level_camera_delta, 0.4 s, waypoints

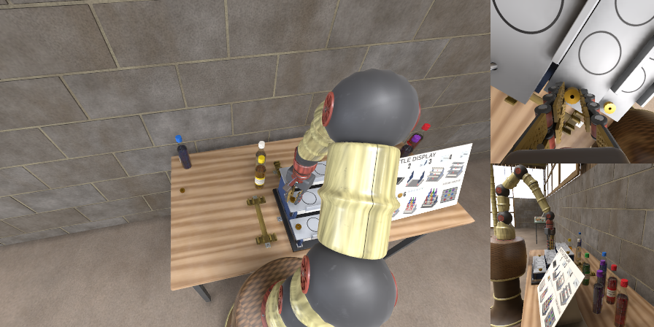R 200 804 472, 0 100 0, 74 0 -67, 22. Base. Camera 1714, 0 77 63, 100 0 0

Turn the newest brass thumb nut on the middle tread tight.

R500501500500613500490 B500501500
